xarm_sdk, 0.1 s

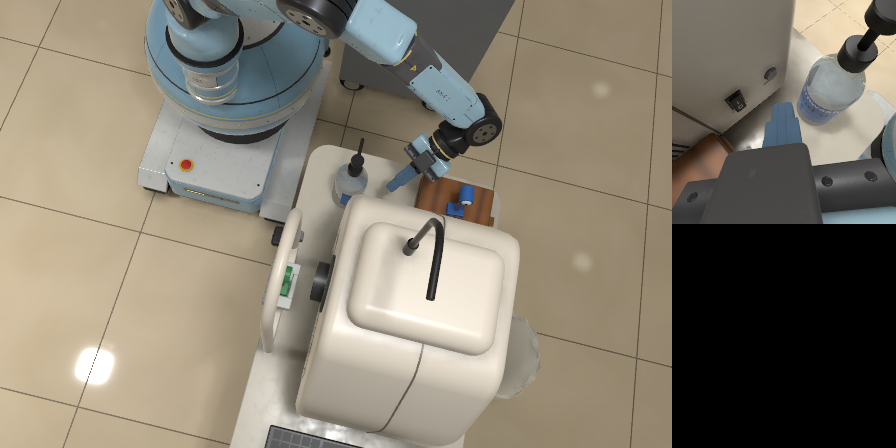R 457 521 129, 54 -54 -64, -57 -80 20, 0. Camera 997 399 1355, -32 2 -95, -23 97 9
arm.set_servo_cartesian([456.6, 520.6, 129.0, 163.0, -47.9, -22.5])
arm.set_gripper_position(0)

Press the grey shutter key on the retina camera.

arm.set_servo_cartesian([456.7, 520.4, 129.2, 163.1, -47.8, -22.5])
